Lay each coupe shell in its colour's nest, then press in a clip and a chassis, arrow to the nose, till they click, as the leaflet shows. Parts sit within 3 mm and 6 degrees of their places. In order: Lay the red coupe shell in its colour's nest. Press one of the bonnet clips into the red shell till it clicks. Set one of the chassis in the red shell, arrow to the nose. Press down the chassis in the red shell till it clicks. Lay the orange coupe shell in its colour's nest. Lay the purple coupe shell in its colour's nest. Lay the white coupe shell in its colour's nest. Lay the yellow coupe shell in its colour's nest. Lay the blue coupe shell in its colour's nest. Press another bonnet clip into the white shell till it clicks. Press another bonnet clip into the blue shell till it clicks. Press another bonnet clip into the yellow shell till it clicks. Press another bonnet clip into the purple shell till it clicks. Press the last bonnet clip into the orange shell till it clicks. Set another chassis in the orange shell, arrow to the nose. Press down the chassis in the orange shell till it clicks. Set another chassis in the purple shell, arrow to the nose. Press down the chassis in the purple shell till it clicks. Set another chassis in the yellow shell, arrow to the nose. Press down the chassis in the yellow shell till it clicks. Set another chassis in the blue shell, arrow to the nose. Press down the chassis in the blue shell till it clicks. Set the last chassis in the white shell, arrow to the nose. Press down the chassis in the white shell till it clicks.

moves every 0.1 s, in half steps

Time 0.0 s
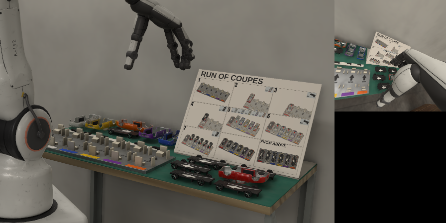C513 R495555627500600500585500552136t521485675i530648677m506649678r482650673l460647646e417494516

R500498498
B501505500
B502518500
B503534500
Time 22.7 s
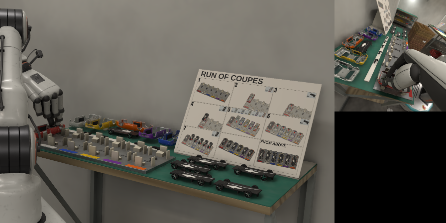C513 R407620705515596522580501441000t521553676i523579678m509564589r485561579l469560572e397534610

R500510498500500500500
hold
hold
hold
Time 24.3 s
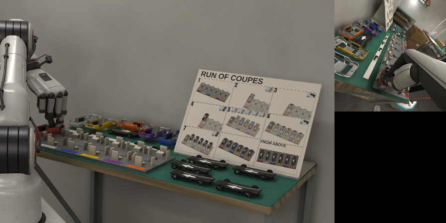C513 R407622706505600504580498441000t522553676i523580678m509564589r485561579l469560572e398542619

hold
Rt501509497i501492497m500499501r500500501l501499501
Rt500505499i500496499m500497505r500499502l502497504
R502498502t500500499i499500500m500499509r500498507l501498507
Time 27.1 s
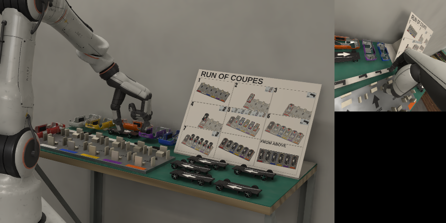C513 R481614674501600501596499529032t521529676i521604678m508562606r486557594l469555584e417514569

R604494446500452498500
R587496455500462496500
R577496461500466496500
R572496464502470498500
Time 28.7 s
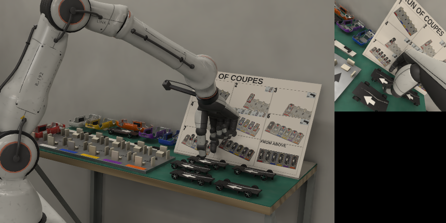C513 R538622647500600501549499587032t521529676i521604678m508562606r486557594l469555584e442519570

hold
hold
hold
hold
hold
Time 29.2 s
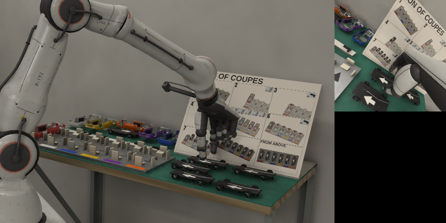C513 R539623647501600501550499587032t521529676i521604678m508562606r486557594l469555584e442519570

R496498500
hold
hold
R498500498
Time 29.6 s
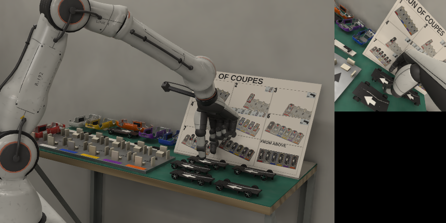C513 R538623647501600501550499587032t521529676i521604678m508562606r486557594l469555584e442519570

R498508498
R498518498
R498524498502500500500
R500522498
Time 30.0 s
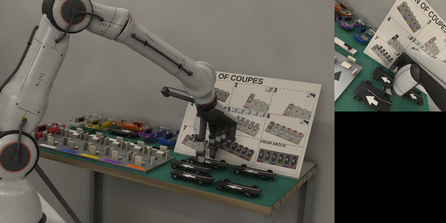C513 R538627647500600501550499587032t521529676i521604678m508562606r486557594l469555584e443519570

R500516498
R498512498
hold
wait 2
Rt500506500i500494500
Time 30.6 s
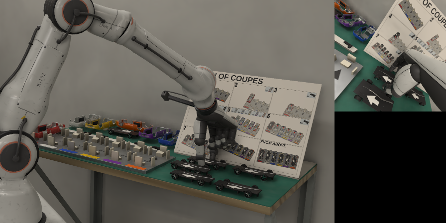C513 R538629647500600501550499587032t521530676i521604678m508562606r486557594l469555584e444520571

Rt500511500i500489500
Rt500504500i500497500m500500499
Rt501508498i501493498m500500497r500501497l501501498
Rt501513497i502488497m500499495r500500496l501501496
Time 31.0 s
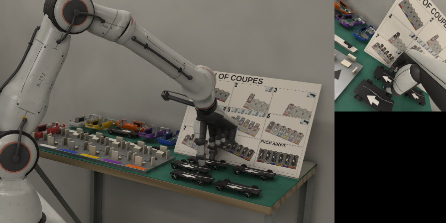C513 R538629647500600501550499587027t521533677i522600678m509562604r486557593l470555584e444520571

Rt501516497i501486497m500500495r500500496
Rm500500495r500500496l501501496
Rt501516497m500500496r500500496l501501497
R500486500i502486497m500500496r500501496l501501497
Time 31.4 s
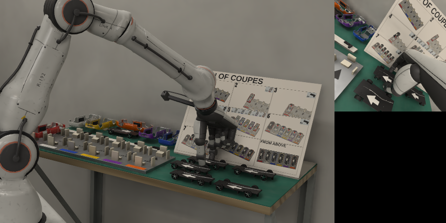C513 R538629647500600501550499587025t521534676i521599678m509562598r486557587l470557579e444520571

R498462500m500500496r500501496l500501497
R484436505500506500500t501515497m500500496r500501496l500501497
R459418513500516500500m500500496r500501496l500501497
R436428522500522500500m500501496r500501497l500501497
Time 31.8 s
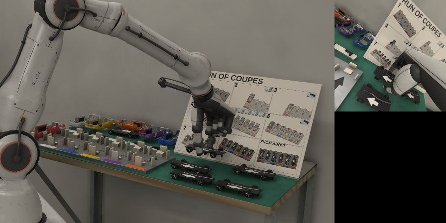C513 R534618648500600502555498584025t521534676i522599678m509562593r486558583l470558575e437517568

R422460529498524500500
R416488531498524500500m500502498r499502498
R418496531500524500500
R426496527500522500500
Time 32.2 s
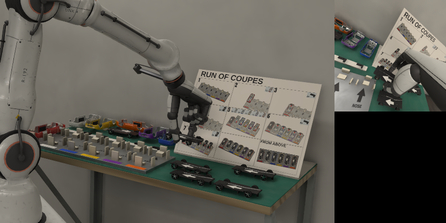C513 R517612655501600501569498572026t521534676i522599678m509564589r486560580l469559573e423514563

R428498528498522502500
R428498526498524502500
R430498526500526500500
R430498526500528500500
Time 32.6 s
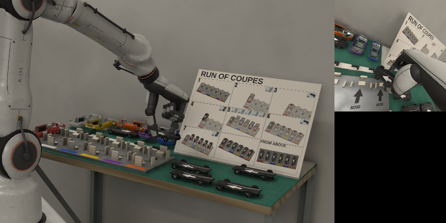C513 R502612661501600501581498558026t521534676i522599678m509564589r486560580l469559573e417513560

R426500527500528502500
R414500533500534502500
R401500538498540502500
R391500541498544502500
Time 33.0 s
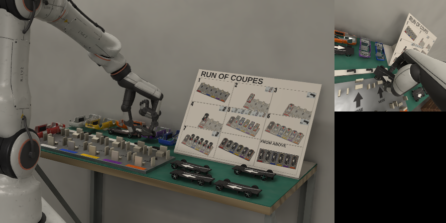C513 R483612668502600501593498536026t521534676i522599678m509564589r486560580l469559573e415513561

R387500545498548502500
R385500545498548502500
R385502543498546504500
R383502543498544504500
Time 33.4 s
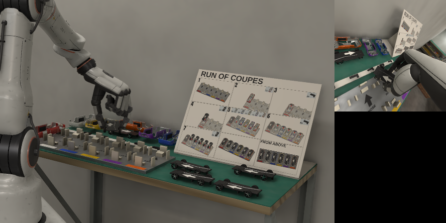C513 R458612678503600501600497500026t521534676i522599678m509564589r486560580l469559573e415515574

R385502543498542504500
R385502545498540504500
R383504545498538506500
R383504543498536506500
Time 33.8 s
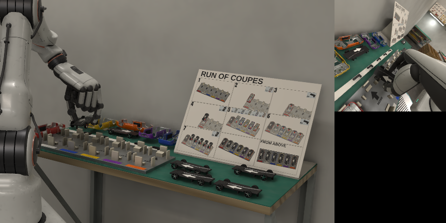C513 R433612687504600501595497470026t521534676i522599678m509564589r486560580l469559573e409521593

R383504543498532504500
R389504541498524504500
R395506537500518506500
R424512527500510506500
